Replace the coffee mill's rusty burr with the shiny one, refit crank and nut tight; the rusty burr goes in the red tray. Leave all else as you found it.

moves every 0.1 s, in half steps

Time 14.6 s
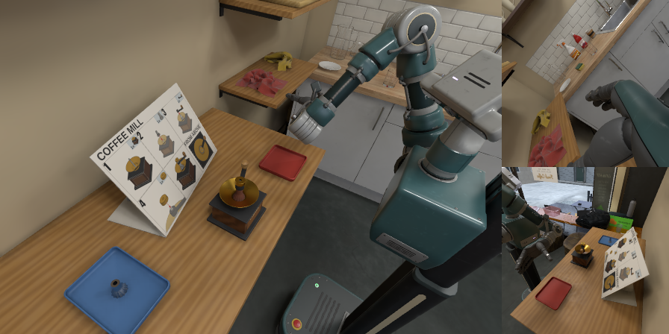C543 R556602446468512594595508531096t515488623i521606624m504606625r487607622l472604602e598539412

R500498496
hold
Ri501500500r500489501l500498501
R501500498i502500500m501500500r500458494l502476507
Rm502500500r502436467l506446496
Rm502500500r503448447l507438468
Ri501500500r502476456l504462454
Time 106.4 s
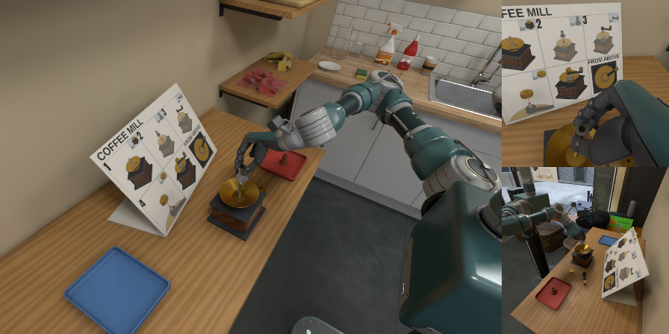C543 R506620373458587473446500584010t516532625i524556627m507559625r490543556l478542551e602581420

R501508498493500508500
R499508497493500508500
R499508497493500508500
R499508497t501516495
R502510497498500503500
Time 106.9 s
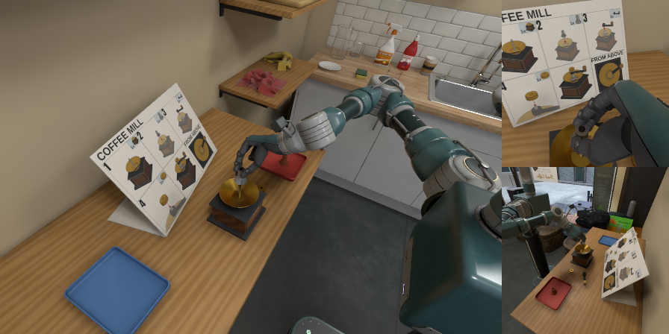C543 R506622373453582468446502584010t515532625i524556627m507559625r490543556l478542551e605584421

R500510496
R502512497
R501512498
R501512498
R500510496
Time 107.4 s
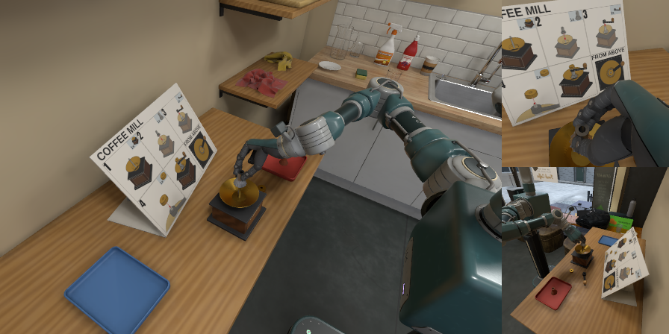C543 R506625373452582468446501584010t514532624i524556626m507559625r490543556l478542551e606586421

R500510496
R502510497
R501512498
R501510498
R499510497
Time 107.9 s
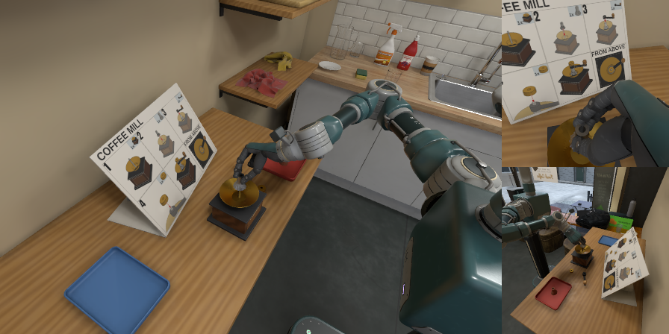C543 R506628373452582468446501584010t514532624i524556626m507559625r490543556l478542551e605587421

R500510496
R502512497e499498497
R502512497
R502510497
R501510498
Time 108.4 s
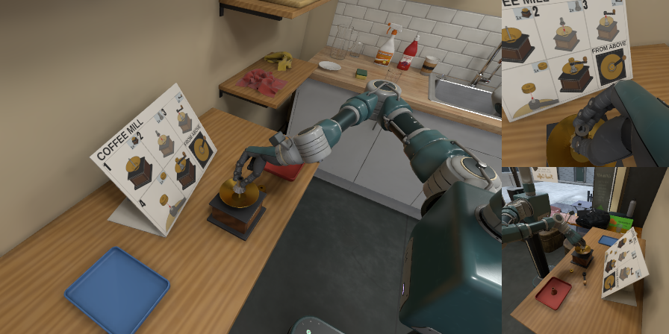C543 R506631372452582468446501584010t514532624i524556626m507559625r490543556l478542551e605588421

R501510498
R499510497
R500512496
R502512497
R502512497
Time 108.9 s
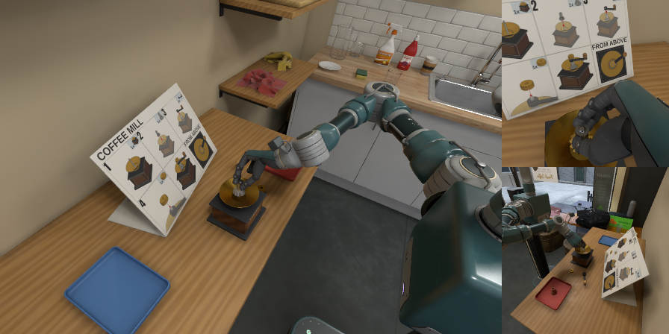C543 R506635372452582468446501584010t514532624i524556626m507559625r490543556l478542551e605589421

R501510498
R499510497
R499510497
R502510497
R502510497
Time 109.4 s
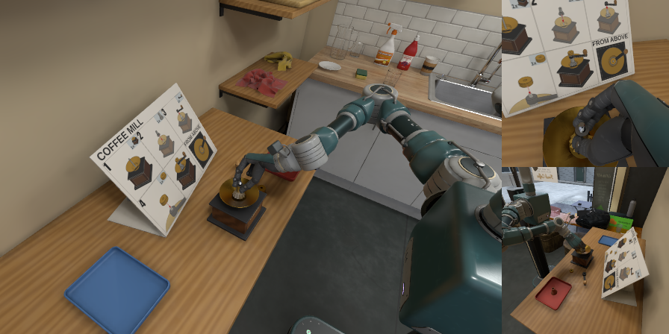C543 R506637372452582468446501584010t514532624i524556626m507559625r490543556l478542551e605591421

R502510497
R499512497
R501512498
R501508498
R501504498
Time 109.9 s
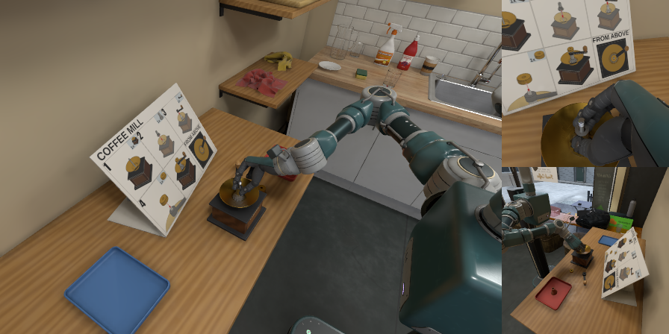C543 R506640372452582468446501584010t515532624i524556626m507559625r490543556l478542551e605592421

hold
hold
R501498498
hold
hold
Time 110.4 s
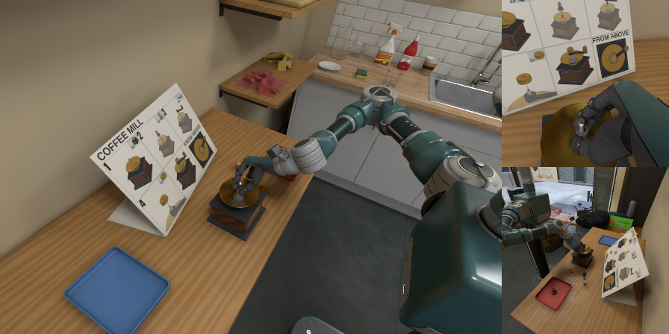C543 R506640373452582468446501584010t515532624i524556626m507559625r490543556l478542551e605592421

hold
hold
hold
Rt501509498i499495499m500496499
Rt500501500i500499500m500499500
R502496497t500499500i500501500m500501500
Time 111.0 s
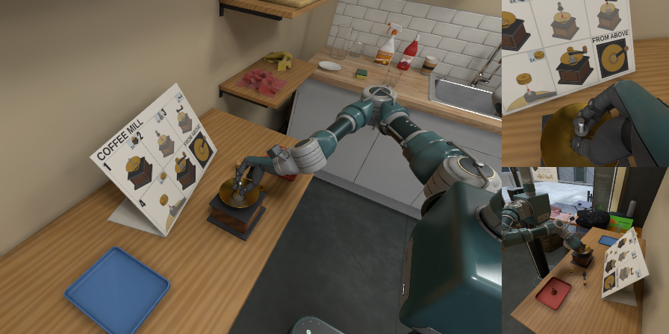C543 R506640373452582468446501584011t515531625i524556627m507559625r490543556l478542551e605592421

R502494497t500499500i500502500m500502500
R500480496t500499499i499502499m500502499
R500464496t500498500i499503500m500503500
R500444496t501493499i499510499m500507500r500499502l500499501
R500434500501500498500t501488500i500516499m500512500r500498506l501498505
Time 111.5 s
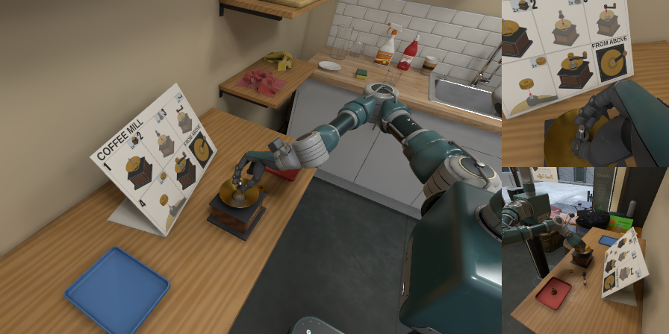C543 R506633372452582468446501584019t514527625i523561626m507564625r490543556l478542551e605590421

R500438512505492496500t500491500r500499504l500498504
R498448531511484493500t500496500r500497504l501498504
R496468563518474489500r500498504l500499504
R494486587522466485500l501499504
R493500600526460483500l500500503
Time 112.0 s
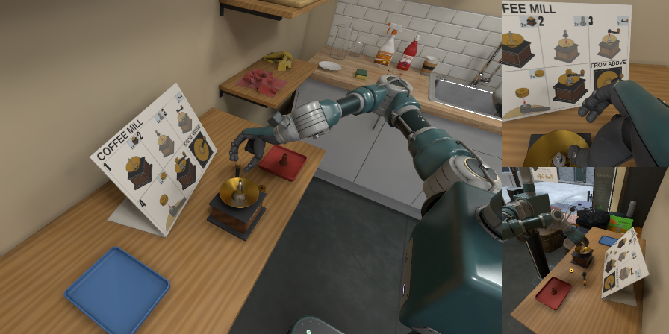C543 R505623384464588471433497574039t515519624i523574625m507574625r490539563l478539558e612584421

R494508598528458484500r500500502
R494526587528458484500e516496500
R495548573529458482500r500501501
R496572551528460484500r500501501
R496590530524464486500
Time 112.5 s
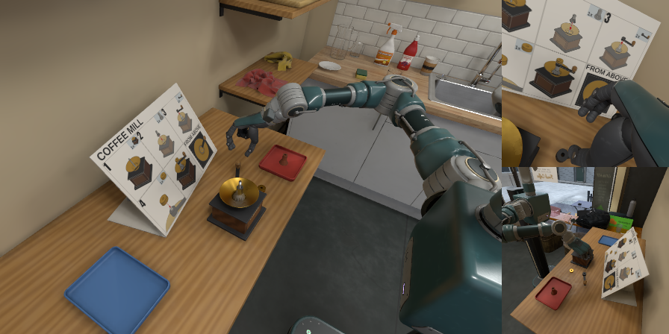C543 R504633406486598483411495545039t515519624i523574625m507574625r490540565l478539559e615584422

R498602511521470487500
R500602500520474489500
R499596495517476491500
R499584495514480492500e475516499
R500562496510486494500
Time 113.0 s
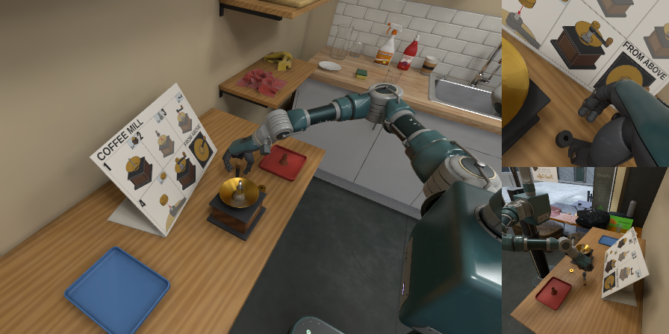C543 R504655408497600495403498524039t515519624i523574625m507574625r490540566l478539559e608590421

R500542496509490496500
R502522497504494498500
hold
hold
hold
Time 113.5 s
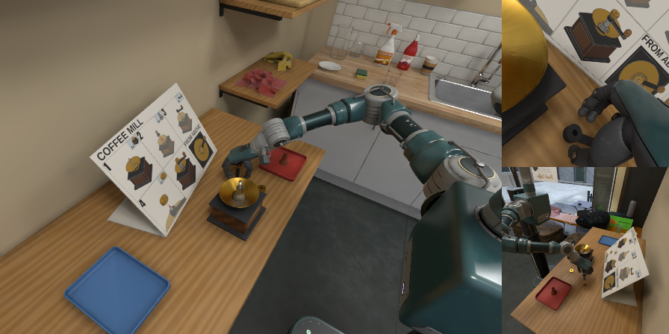C543 R504663408500600500401500517039t515519624i523574625m507574625r490540566l478539559e607591421

R500506496t500505500i500495500m500495500
R500514496
R500522496
R499522497t500504500i500495500m500495500
R501518498t500504500i501495500
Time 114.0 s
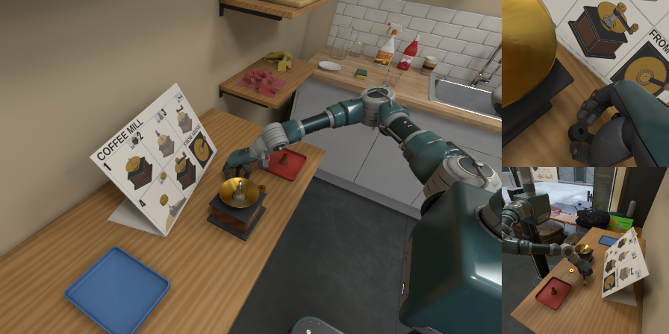C543 R504668407500600500402500517027t515525624i523568625m507567625r490540566l478539559e606593421

R501512498m500495500
Rt500504500i500495500m500495500
Rt500504500i500495500m500495500
Rt500499500i500495500m499500500
Rt500504499i500498499m499498499
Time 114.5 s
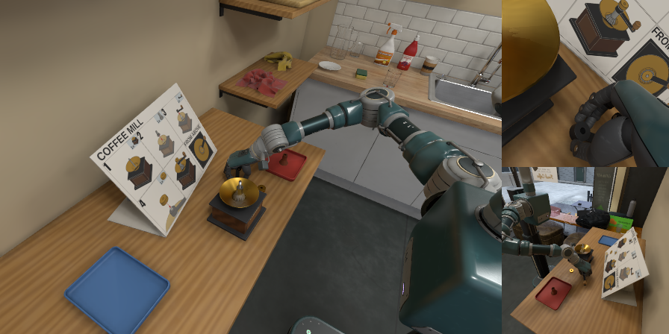C543 R504669407500600500402500517021t515527625i524562626m506563625r490540566l478539559e605594421

Rt501513496i499495498m499494497r500500498l501500499
Rt502523493i498492497m500490496r500500497l501500497
Rt502524492i498490497m500490496
R500490496i498489497r500500497
R500476496i498489496r500500497l501501498
